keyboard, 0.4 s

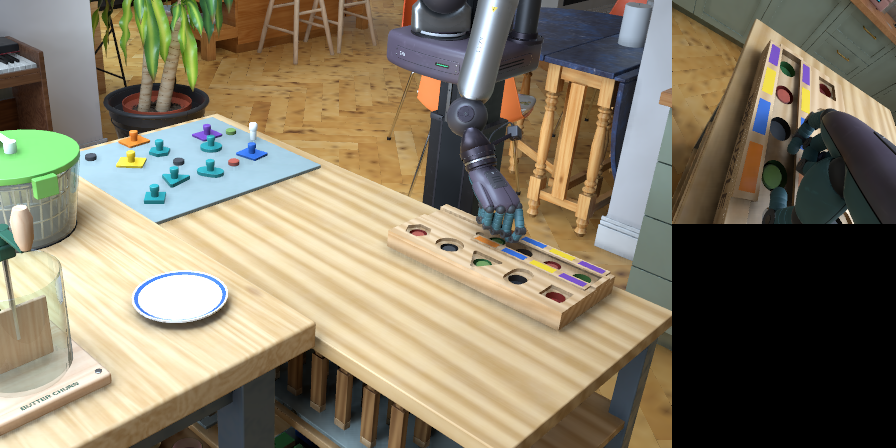R 338 710 1348, 0 100 0, 50 1 -87, 24, tips 16 20 106, 16 74 108, 7 44 73, -10 39 64, -21 40 58. Base. Camera 751, 2 46 89, 100 -4 0

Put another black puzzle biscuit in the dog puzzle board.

> a73 r17 w40 e13 x1 ring 0 1 2 little 1 -1 1
